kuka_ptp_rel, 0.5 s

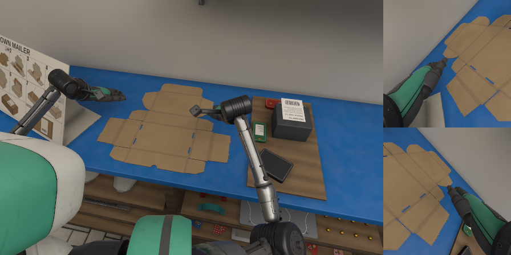R joints 35 47 -6 109 45 -89 17, 544 -336 882, -7 0 -100, 100 1 -7, 29, tips 55 104 74, 26 143 97, 4 153 102, -17 145 98, -39 121 88. L joints 66 20 -42 86 40 -85 18, 625 62 886, -7 2 -100, -92 39 7, 28, tips 55 -104 74, 26 -140 101, 5 -153 102, -18 -145 97, -39 -120 89. Torso joints 190. Base. Camera 0 -242 1513, 67 0 -74, 0 -100 0

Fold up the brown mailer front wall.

R: PTP_REL {A1 -7.19, A2 -1.21, A3 -0.89, A4 -1.50, A5 -3.88, A6 7.96, A7 -0.66}
R: GRIP(29.3)
L: PTP_REL {A1 -5.44, A2 0.35, A3 -1.94, A4 -1.68, A5 -3.28, A6 6.92, A7 -0.61}
L: GRIP(27.3)
